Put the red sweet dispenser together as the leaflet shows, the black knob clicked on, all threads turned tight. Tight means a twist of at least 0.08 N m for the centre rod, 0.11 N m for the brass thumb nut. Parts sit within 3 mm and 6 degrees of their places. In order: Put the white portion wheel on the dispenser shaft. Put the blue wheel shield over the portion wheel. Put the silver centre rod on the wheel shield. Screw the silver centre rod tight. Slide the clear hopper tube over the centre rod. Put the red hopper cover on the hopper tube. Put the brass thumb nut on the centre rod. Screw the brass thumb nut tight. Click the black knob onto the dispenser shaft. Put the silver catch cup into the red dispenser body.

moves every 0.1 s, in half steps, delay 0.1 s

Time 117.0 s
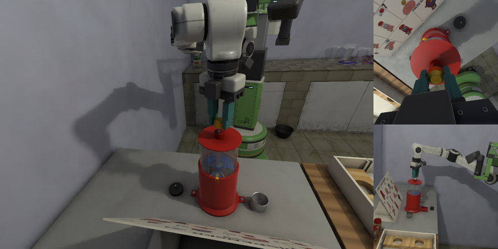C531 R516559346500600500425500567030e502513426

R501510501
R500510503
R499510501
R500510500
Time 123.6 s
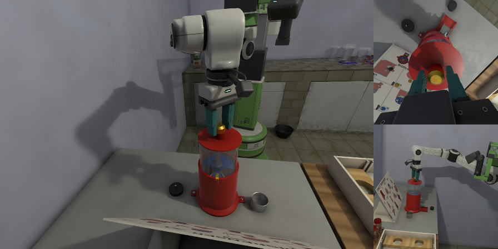C531 R516563346500600500573500568040e501513427

R500498500501388499500
R501498501500388500500
R501498501500388500500
R500500500500388500500
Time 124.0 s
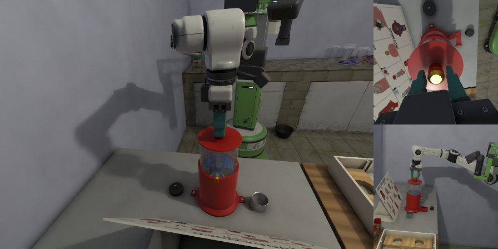C531 R516563346500600500499500600040e501514426

R500500500500388500500
R500498500500388500500
R500498500501390499500
R500500500501410499500
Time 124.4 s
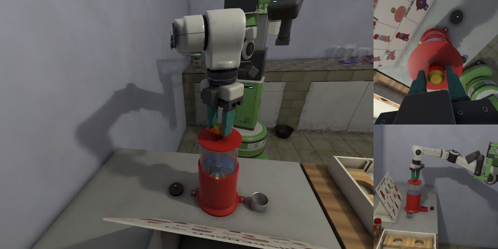C531 R516563346500600500425500566040e501515426

R500500500500436500488
R500498500500466500500
R500498500500488500500
hold
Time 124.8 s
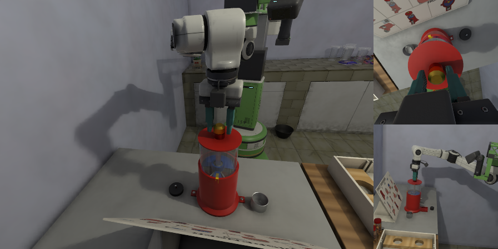C531 R516563346500600500405500532040e501516426

R500500503
R501500501
R501500501500504500500
R501500501500524500495
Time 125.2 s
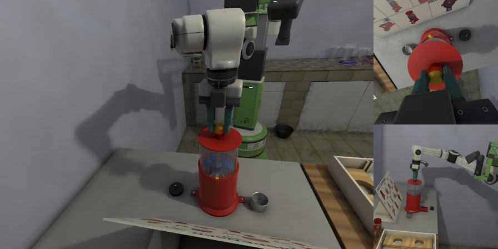C531 R515563346500600500405500532031e500515426

R501500501500548500500
R501500501500578500500
R501500501500602500500
R501500501500612500500
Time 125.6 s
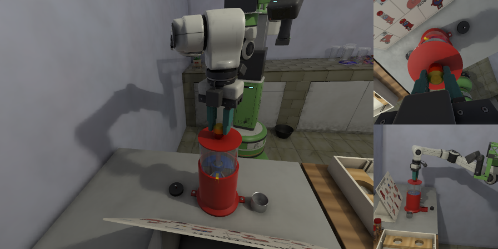C531 R515563346500600500427500569031e501515426

R501500501500614500500
R501500501500614500500
R501500501500614500500
R501500501500614500500
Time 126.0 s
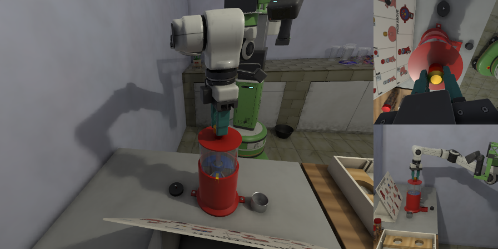C531 R515563346500600500502500600031e500514426

R503500500500614500500
R503500500501614501500
R500500500501612501500
R500500500500612500500
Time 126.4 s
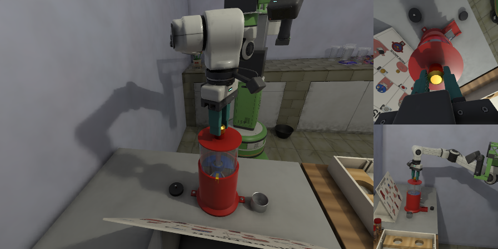C531 R515563346500600500577500564031e501513426

R500500500499614501500
R501500499499614501500
R500500500499612501500
R500500500500612503500
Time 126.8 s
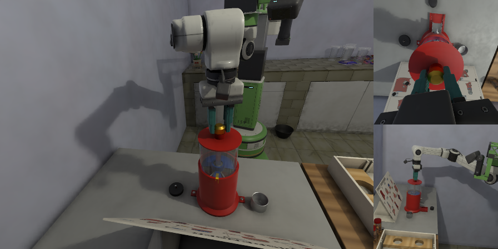C531 R516563346500600500599500486031e501511427

R500500500501612501500
R500500500501612501500
R500500500501614501500
R500500500501614501500
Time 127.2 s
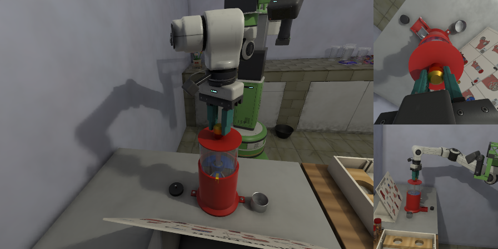C531 R516563346500600500556500417031e501510427

R500500500501612501500
R500500500501612501500
R500500500501614501500
R500500500500614500500
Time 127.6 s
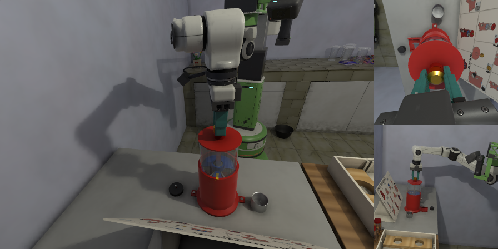C531 R516563346500600500475500403031e502508427

R500500500500608500500
R500500500500588500500
R501500501500564500500e500502500
R501500501500536500500
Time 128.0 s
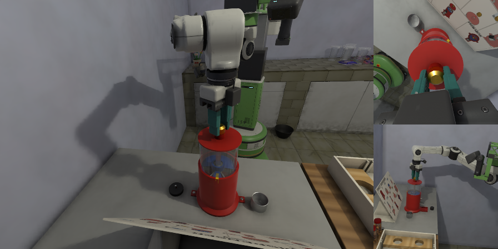C531 R516564346500600500418500443031e502507427

hold
hold
hold
R500500500500500500510
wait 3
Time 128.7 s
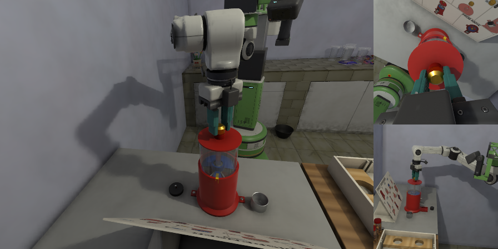C531 R516564346500600500412500452031e502507427

hold
hold
R500498503500488500500
R500498503500464500500
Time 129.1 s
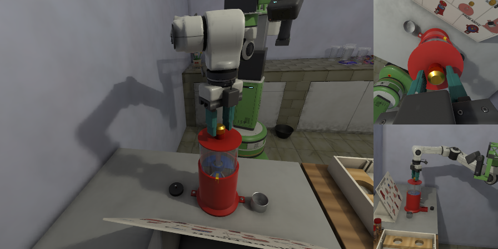C531 R516564346500600500413500451041e502507427

R500500500500436500500
R500500500500410500500
R500500500500394500500
R500500500500388500500
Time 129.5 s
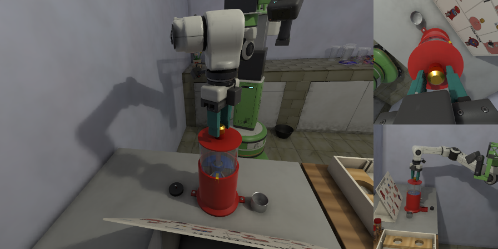C531 R516564346500600500450500414041e502509427

R500500500500388500500
R501498501500388500500
R500498500500386500500
R500500500500386500500
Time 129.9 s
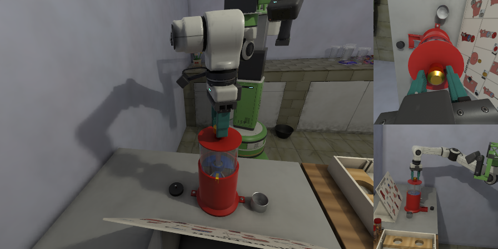C531 R516564346500600500531500405041e501510427

R500500500500388500500
R500498500500388500500
R500500500500388500500
R501500501500388500500
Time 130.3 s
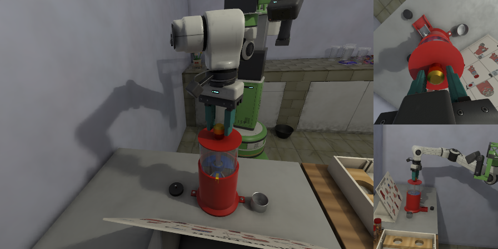C531 R515564346500600500591500459041e501512427

R501498501500388500500
R500498500500386500500
R500500500500386500500
R500500500500388500500
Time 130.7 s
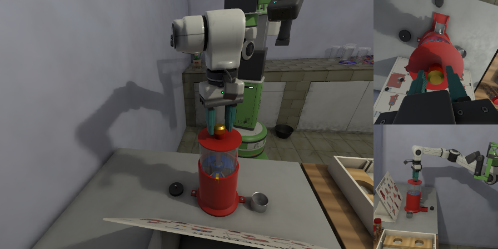C531 R516564346500600500591500541041e501513427

R500500500501388499500
R500500500501388499500
R501498501500388500500
R500498503500386500500
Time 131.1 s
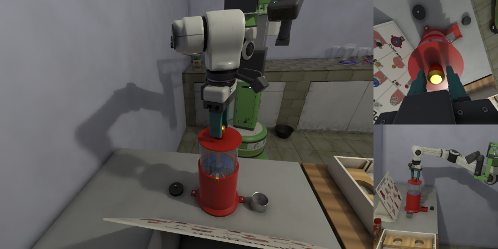C531 R516564346500600500531500595041e501514426

R500498500500386500500
R499500499500388500500
R500500500501388499500
R501500501501388499500
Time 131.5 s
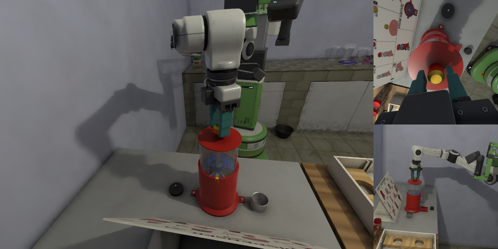C531 R515564346500600500449500586041e501515426

R501500501500400500500
R500498500500422500500
R500498500500450500487
R500500500500478500500
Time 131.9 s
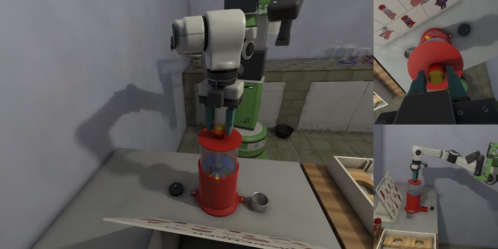C531 R516564346500600500407500537041e500516426

hold
hold
hold
hold
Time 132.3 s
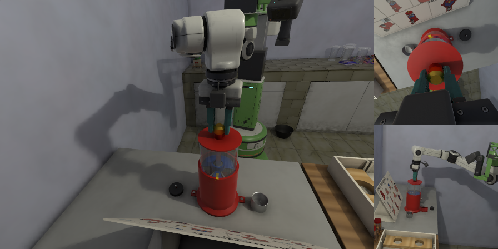C531 R515564346500600500405500532031e500516426

R501498501500512500495
R501498501500536500500
R500498500500564500500
R500498500500590500500
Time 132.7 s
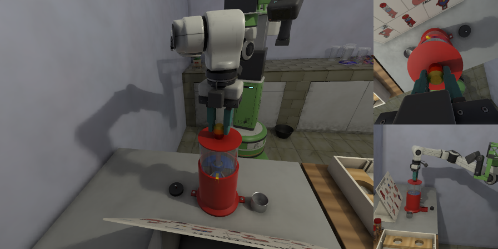C531 R515564346500600500416500555031e500516426

R501498501500606500500
R501498501500612500500
R501498501500612500500
R500498500500612500500
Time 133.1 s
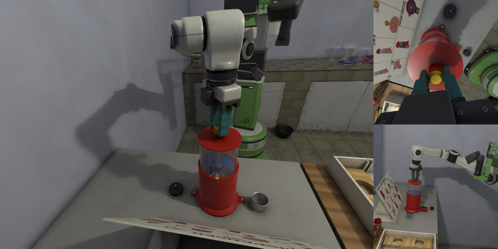C531 R515564346500600500482500598031e500515426

R500500500500614500500
R501500501501614501500
R501500501501612501500
R501500501500612500500
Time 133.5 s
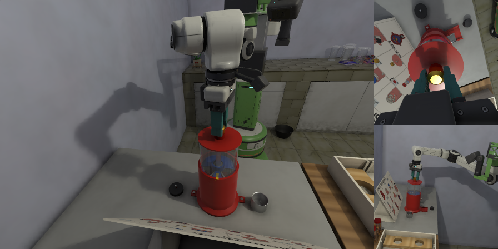C531 R515564346500600500562500579031e501514426

R500500500500614500500
R500500500500614500500
R500500500500612500500
R500500500500612500500
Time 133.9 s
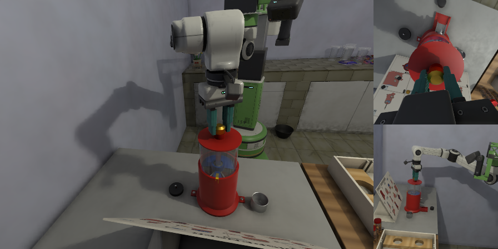C531 R515564346500600500600500507031e501513427

R500500500501612501500
R501500501501612501500
R500500500500614503500
R500500500500614503500
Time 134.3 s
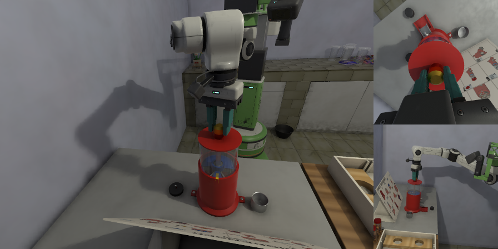C531 R516564346500600500571500430031e501511427

R500500500501612501500
R500500500500612500500
R501500501500612500500
R500500500501614501500
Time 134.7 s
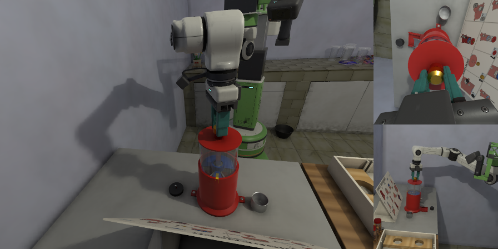C531 R516564346500600500496500400031e501509427

R500500500501614501500
R501500501500612500500
R501500501500600500500
R500500500500578500500
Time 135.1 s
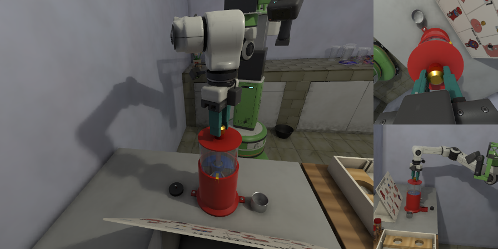C531 R516564346500600500425500434031e502507427

R500498500500550500500
R500498500500522500500
hold
hold
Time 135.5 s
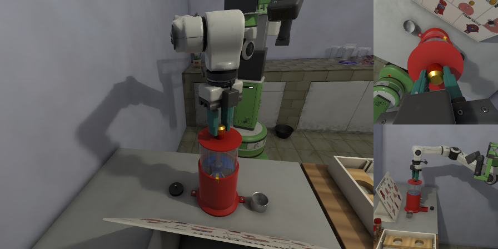C531 R516564346500600500412500453031e502507427

R501498501500500500510
R501498501500500500509
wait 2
R500500500
hold
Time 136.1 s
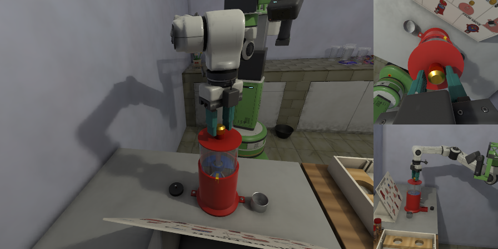C531 R516564346500600500412500453040e502507427

R500500500500496500500
R500498500500476500500
R500498500500452500500
R500500500500422500500
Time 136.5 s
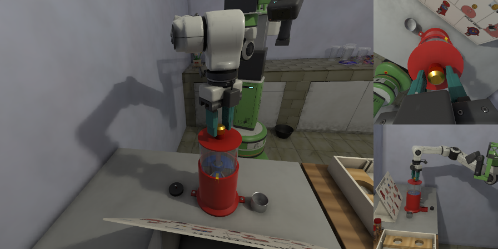C531 R516564346500600500422500438040e502507427

R499500501500400500500
R499500501500390500500
R501498501500388500500
R501500501500388500500
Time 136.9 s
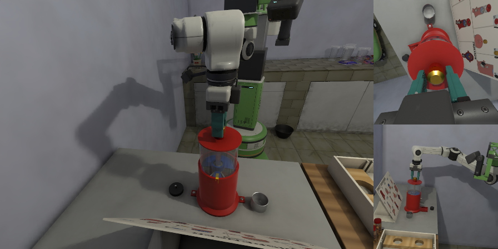C531 R516564346500600500489500401040e502509427

R500500500500388500500
R500500500501386499500
R500498500500386500500
R500498500500388500500
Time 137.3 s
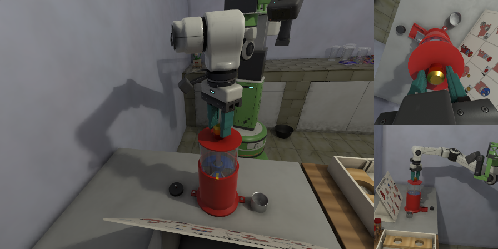C531 R516564346500600500567500426040e501511427

R500500500500388500500
R501500501500388500500
R501500501500388500500
R500498500501388499500
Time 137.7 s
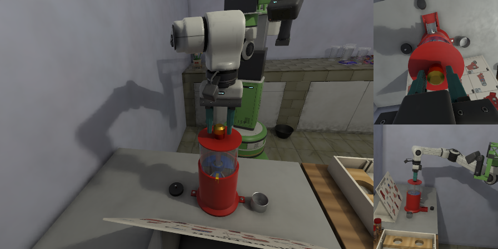C531 R516564346500600500600500500040e501512427

R500498500501386499500
R500500500499386499500
R500500500499388499500
R500500500500388500500
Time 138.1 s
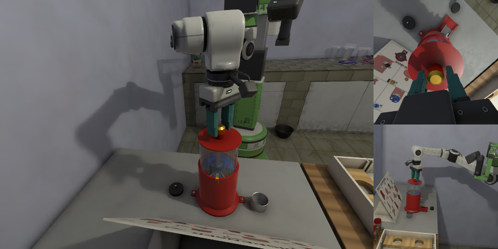C531 R516564346500600500567500574040e501514427

R500498500500388500500
R501498501500388500500
R501498501500388500500
R500500500500386500500
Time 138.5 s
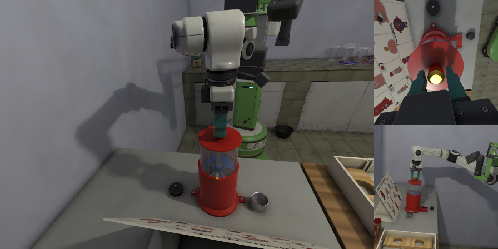C531 R516564346500600500490500599040e500515426

R500500500500386500500
R500500500500388500500
R500500500501392499500
R500500500501410499500
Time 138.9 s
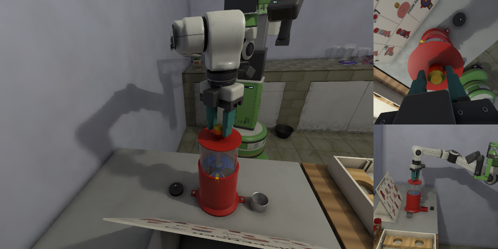C531 R515564346500600500420500559040e500516426

R501498501500436500488
R500498503500466500500
R499498501500488500500
R500500500
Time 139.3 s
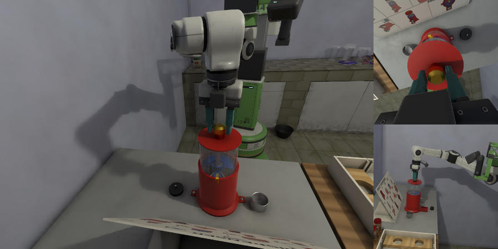C531 R515564346500600500405500532032e500516426

hold
hold
R500500500500504500495
R500500500500524500500
R500500500500548500500
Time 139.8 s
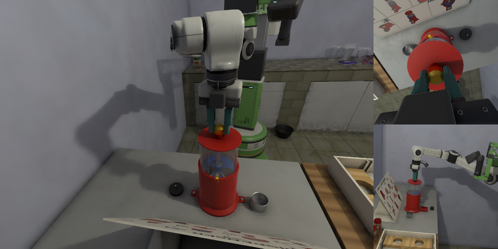C531 R516564346500600500408500539031e500516426

R500500500499576501500
R500500500500598503500
R500500500501608501500
R500500500500610500500
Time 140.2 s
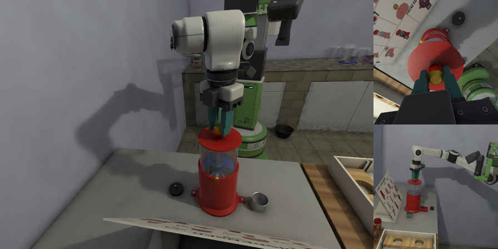C531 R516564346500600500452500588031e500515426

R500500500500610500500
R500500500500610500500
R500498500501610501500
R500498500500610500500
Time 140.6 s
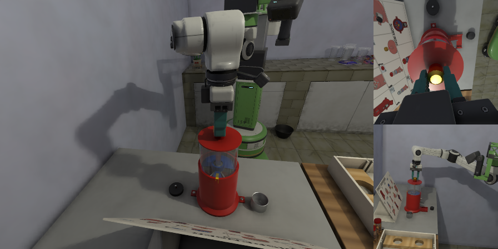C531 R516564346500600500531500595031e501514426

R501498501500610500500
R500498500500610500500
R500498500500610500500
R501498501500612500500
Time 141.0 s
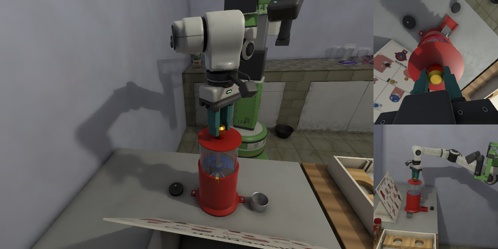C531 R515564346500600500591500542031e501513427

R501498501500612500500
R501498501500610500500
R501498501501610501500
R501498501501610501500
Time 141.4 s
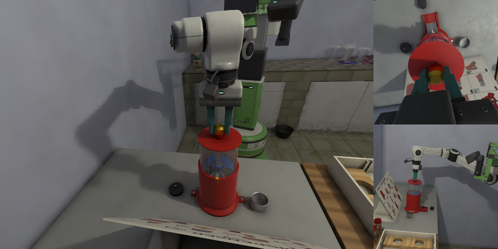C531 R515564346500600500592500462031e501512427

R501498501501610501500
R501498501500608500500
R501498501500588500500e499500501
R501498501501564501500
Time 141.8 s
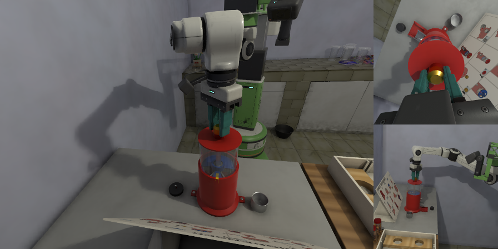C531 R515564346500600500542500409031e501511427

R501498501500536500500
R501498501500514500500
R500498500
hold
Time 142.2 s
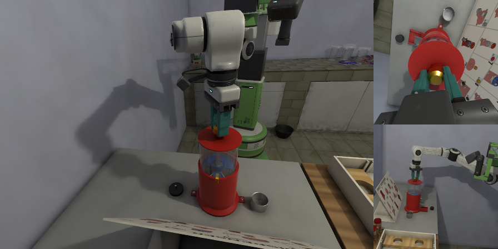C531 R516564346500600500527500404031e501510427

R500498500500502500515
hold
hold
hold
R500500500500500500500
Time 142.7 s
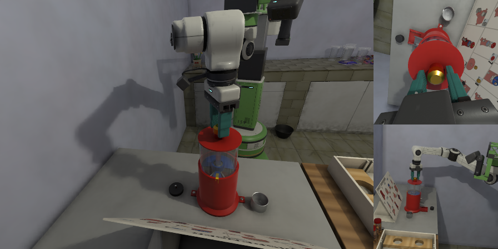C531 R516564346500600500527500404046e501510427

hold
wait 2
R501482501
R503464503500498500514
R517454515500492503500
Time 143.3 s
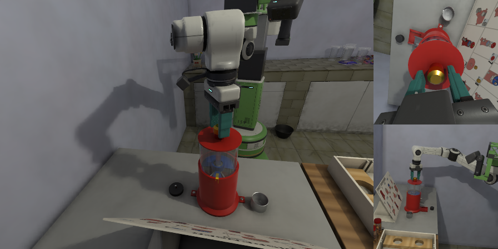C531 R516562346500600500527500404046e502509427

R533458529498484507500
R546476552494470514500
R552500572491456520500e464474555
R541536582487440524500e449510562
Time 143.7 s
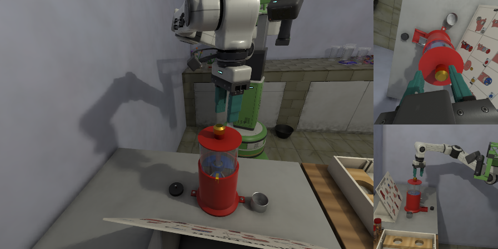C531 R523555354492600496543500410059e497502435

R526566577481428526500e440526573
R508582564475422523500e439532582
R500586555472420520500e441540589
R493588545468420516500e439560601
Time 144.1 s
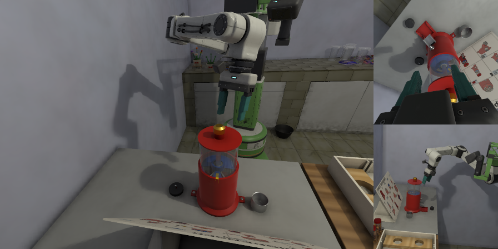C531 R527569369482594473583500444060e485509452

R493588539466420510500
R492592538464420506500
R490592536465422500500
R489578529470438498500e479582615
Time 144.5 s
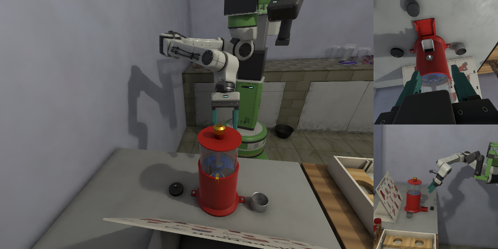C531 R526589378501583444600500501060e474528478

R489562524479456495500e495558582
R491554520485464495500e500548561
R488554519485466495500e504550551
R487556518485468495500e508566553
